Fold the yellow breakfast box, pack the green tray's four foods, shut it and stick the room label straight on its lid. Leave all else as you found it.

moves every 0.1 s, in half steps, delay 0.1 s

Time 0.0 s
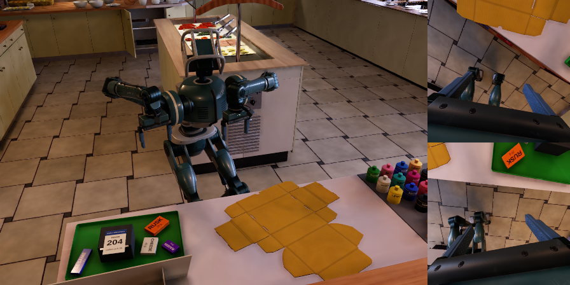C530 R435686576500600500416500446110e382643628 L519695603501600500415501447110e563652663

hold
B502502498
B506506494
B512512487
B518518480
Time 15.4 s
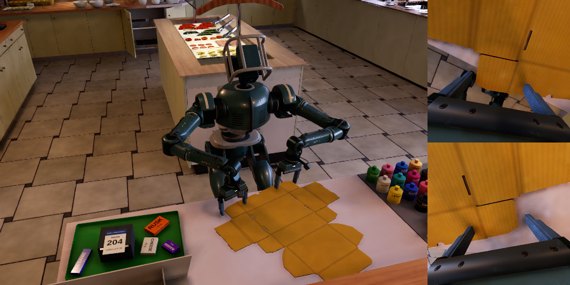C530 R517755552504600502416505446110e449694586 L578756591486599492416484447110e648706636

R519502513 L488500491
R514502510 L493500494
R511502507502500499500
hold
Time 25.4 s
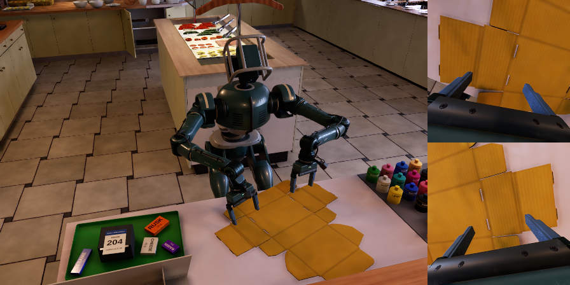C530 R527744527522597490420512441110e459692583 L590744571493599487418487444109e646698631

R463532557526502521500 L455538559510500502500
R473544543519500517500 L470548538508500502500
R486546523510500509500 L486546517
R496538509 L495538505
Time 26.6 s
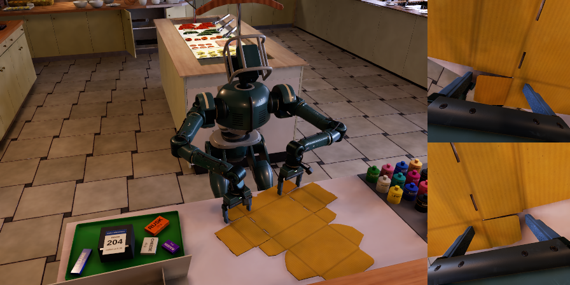C530 R521755539505600504418506443110e459694583 L580755581496600497418494442110e643704629

R516492510503500495500 L484494488496500507500
R507486504506500491500 L492486492493500511500
R507478504510500486500 L495476495488500514500
R509472504513500481500 L493470496485500519500
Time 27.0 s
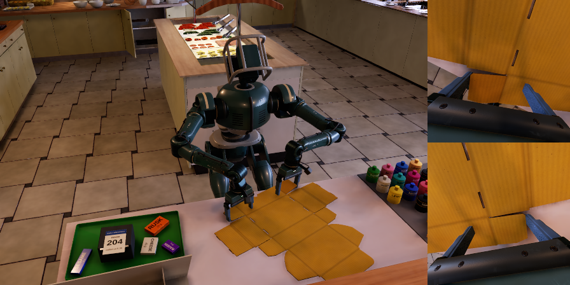C530 R523753541508599506418510443110e459694583 L578754579492599494419490443110e641705628

R511466507516500477500 L491466494484500523500
R514462510516500477500 L489462493484500523500
R518464513516500477500 L486462490484500523500
R518468511513500479486 L486466488485500521486e518496519
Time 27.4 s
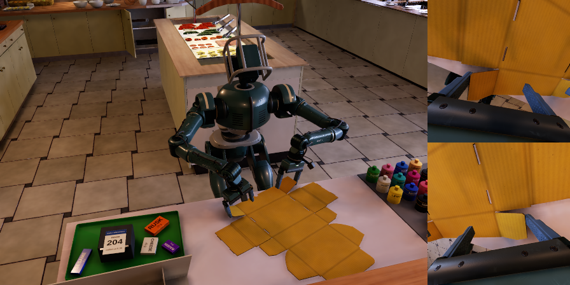C530 R525744542525595518422531446110e456694584 L576745578475595482422469445110e648705635

R514474510e496492501 L486474488
R511482507503500495500 L490480491
R507490504 L493490496500500502500
hold
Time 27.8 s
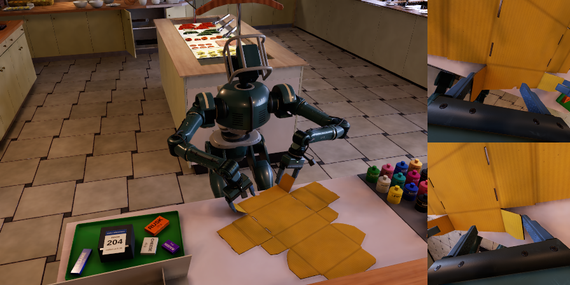C530 R527740544531593521424537447096e456693584 L574741577470593479424463446096e648703635

L500500500
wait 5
L502500499
hold
hold
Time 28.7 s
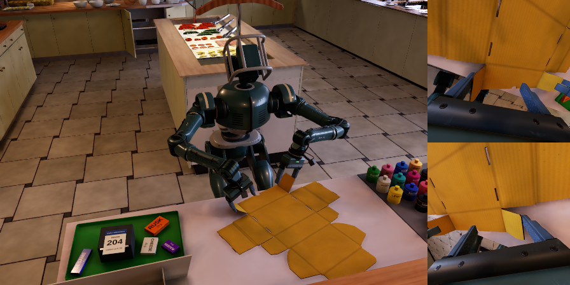C530 R527740544531593521424537447096e456693584 L574741577469593478424463446096e648703635

hold
R517496516500500500486 L503496505500502500486
R534490531500502500472 L503492505500502500472
R539488532 L491490496
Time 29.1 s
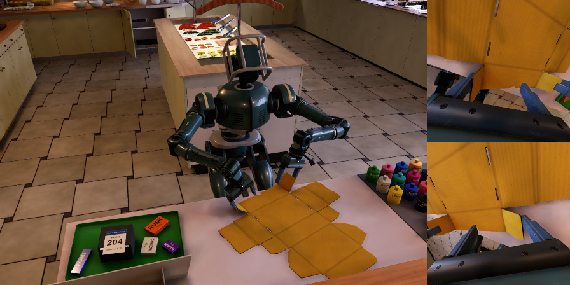C530 R531739547531593521423537448086e457693584 L574740577469593479424463447087e649703635

R536492523500500500468 L477492486500500500467
R530502520 L470500480
R530512520500500500482 L470510480500500500481
R532522522 L468520478
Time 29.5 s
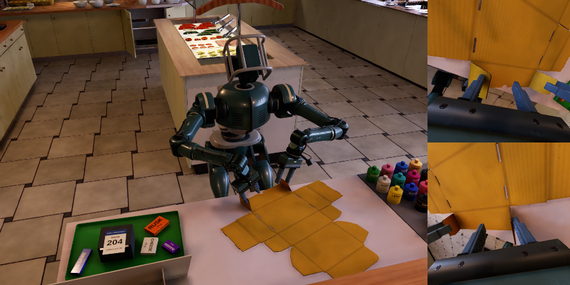C530 R537739551531593521423537448054e459693583 L570740574469593479424463447056e646703632

R532528522 L468528478
R528536519 L472536481
R523540516e511512498 L477540484
R516538512 L484538488
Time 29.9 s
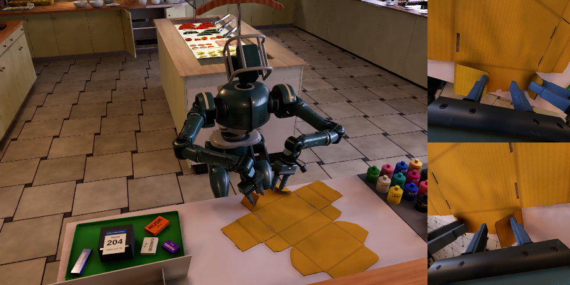C530 R543745555530593521423537448050e462696583 L563746570469593479424463447050e640706627

R511532507 L490530491
R503520503 L497518497
R498502500 L500506500
R484468490498500501500 L512476509500502498500
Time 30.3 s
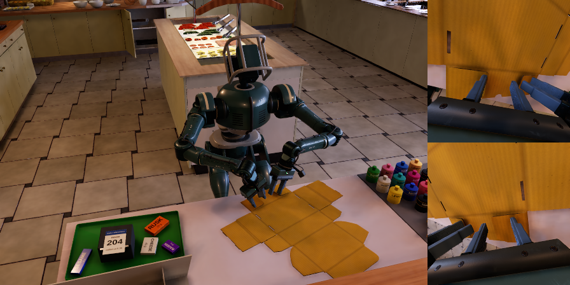C530 R545750557531593521423537448049e463698583 L562750569470593479424463447050e637708626

R470436478497500505540 L528442519503502495540
R463418474494500507540 L538416528504500493540e525448506
R463420473491500504540 L545416525504500491540
R474442455482500498540 L563440503501500488540
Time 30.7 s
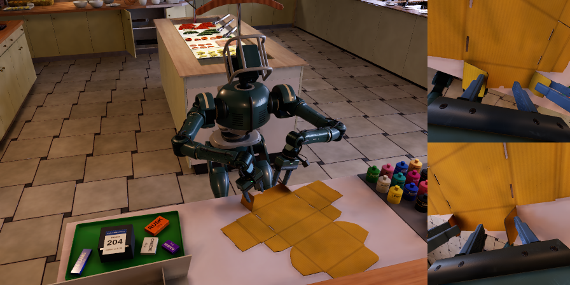C530 R538735552527595516422532446074e459691583 L569736573475595481422468447071e642699628

R489468436473500491536 L584468475497500487539
R498488425470502489500e491492502 L595490457495498486500
R504498425468502488500e493498502 L595504449496498485500
R508506424468502488500e498506501 L586522443495500486500
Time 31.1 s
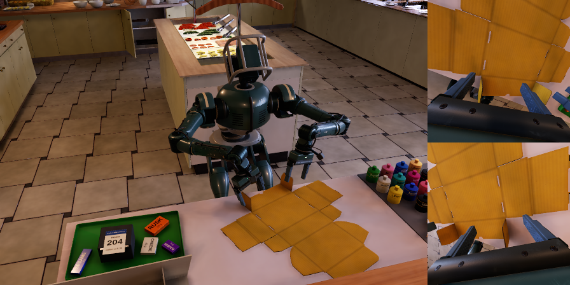C530 R537731537534594496424526441109e457689583 L588732566485596479419475447107e647695631

R515516423468502486500e502518500 L577538437495500488500
R523526421468502486500e511524498 L572546433497498489500
R530536421468502486500e519526497 L570544433495498488500
R532542421468502486500 L570546433495498488500
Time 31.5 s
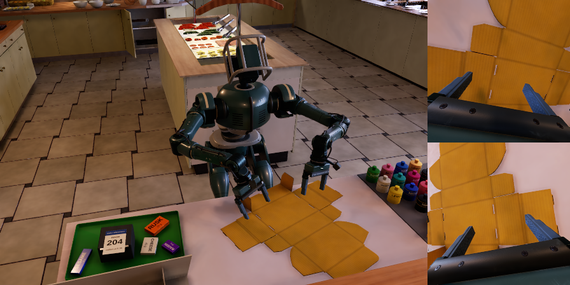C530 R540735522543588477425520437110e459691583 L602740553492597476418480447110e646696631

R532542421469502484500 L565544438494500490500
R532540419469502484500 L540528462
R531538425470502487500 L514510487497500497500
R519524455480502491500
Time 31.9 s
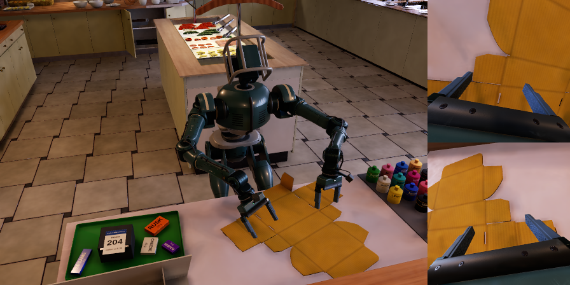C530 R547743505551575458426514434110e466699582 L613747543497596474417483448110e643699628

R508508483
R502500499
hold
R501504502 L500504500
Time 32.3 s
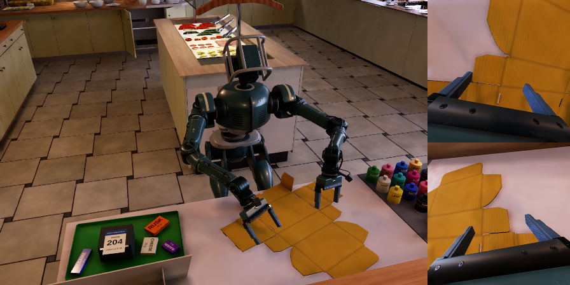C530 R549745501553571453426512434110e469702582 L613747543497596473417483448110e643699628

R508518510 L506518508
R516534518 L515534516502500500500
R516534518 L517534516e513506514
R511526515 L509526513e511504513
